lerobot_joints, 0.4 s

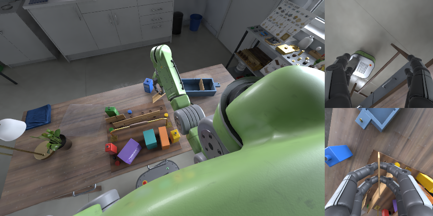R joints 9 -14 86 38 126 141 -79, 505 -264 162, 0 0 -100, -97 -26 0, 0, tips 19 -6 146, 18 7 146, -18 7 146, -18 -6 145. L joints 93 -22 79 51 126 140 -120, 64 598 124, 0 0 -100, 89 45 0, 126, tips 18 74 147, 18 -74 147, -18 -74 147, -18 74 147. Torso joints 802. Base. Head -30 60. Camera 90 -32 772, 43 -25 -87, -50 -87 0
{"right_j1.pos": 9.2, "right_j2.pos": -14.4, "right_j3.pos": 86.1, "right_j4.pos": 37.7, "right_j5.pos": 125.7, "right_j6.pos": 141.0, "right_j7.pos": -78.7, "right_grip.pos": 0, "right_thumb_x.pos": 18.6, "right_thumb_y.pos": -5.8, "right_thumb_z.pos": 145.6, "right_index_x.pos": 18.4, "right_index_y.pos": 7.2, "right_index_z.pos": 146.0, "right_middle_x.pos": -18.4, "right_middle_y.pos": 6.7, "right_middle_z.pos": 145.5, "right_ring_x.pos": -18.4, "right_ring_y.pos": -6.3, "right_ring_z.pos": 145.4, "left_j1.pos": 92.6, "left_j2.pos": -21.5, "left_j3.pos": 79.0, "left_j4.pos": 51.4, "left_j5.pos": 126.2, "left_j6.pos": 139.9, "left_j7.pos": -119.7, "left_grip.pos": 100, "left_thumb_x.pos": 18.4, "left_thumb_y.pos": 74.0, "left_thumb_z.pos": 146.6, "left_index_x.pos": 18.4, "left_index_y.pos": -74.1, "left_index_z.pos": 146.5, "left_middle_x.pos": -18.4, "left_middle_y.pos": -74.1, "left_middle_z.pos": 146.5, "left_ring_x.pos": -18.4, "left_ring_y.pos": 74.1, "left_ring_z.pos": 146.5, "t1.pos": 801.6, "forward.pos": 0.0, "left.pos": 0.0, "turn_left.pos": 0.0, "pan.pos": -30.0, "tilt.pos": 60.0}

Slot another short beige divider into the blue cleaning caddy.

{"right_j1.pos": 21.4, "right_j2.pos": -6.7, "right_j3.pos": 85.7, "right_j4.pos": 28.4, "right_j5.pos": 128.5, "right_j6.pos": 136.4, "right_j7.pos": -103.4, "right_grip.pos": 0, "right_thumb_x.pos": 18.5, "right_thumb_y.pos": 22.2, "right_thumb_z.pos": 126.7, "right_index_x.pos": 18.4, "right_index_y.pos": -33.4, "right_index_z.pos": 114.7, "right_middle_x.pos": -18.4, "right_middle_y.pos": -32.4, "right_middle_z.pos": 115.2, "right_ring_x.pos": -18.4, "right_ring_y.pos": 32.7, "right_ring_z.pos": 115.5, "left_j1.pos": 92.5, "left_j2.pos": -21.5, "left_j3.pos": 79.0, "left_j4.pos": 51.5, "left_j5.pos": 126.2, "left_j6.pos": 139.9, "left_j7.pos": -119.6, "left_grip.pos": 100, "left_thumb_x.pos": 18.4, "left_thumb_y.pos": 74.0, "left_thumb_z.pos": 146.6, "left_index_x.pos": 18.4, "left_index_y.pos": -74.1, "left_index_z.pos": 146.5, "left_middle_x.pos": -18.4, "left_middle_y.pos": -74.1, "left_middle_z.pos": 146.5, "left_ring_x.pos": -18.4, "left_ring_y.pos": 74.1, "left_ring_z.pos": 146.5, "t1.pos": 801.8, "forward.pos": 0.1, "left.pos": 0.0, "turn_left.pos": 0.0, "pan.pos": -30.0, "tilt.pos": 59.9}
